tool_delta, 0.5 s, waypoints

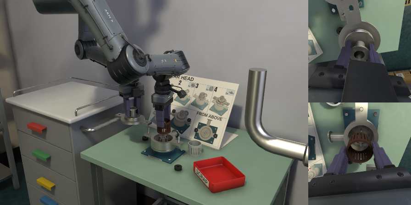R 33 447 1072, 1 100 1, -42 1 -91, 56. L -98 425 1126, 0 100 0, -85 0 -52, 37. Base. Camera 593, 0 32 95, 100 1 0

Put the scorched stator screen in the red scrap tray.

R639555483499499500494 L501499497500500500483 B500500500
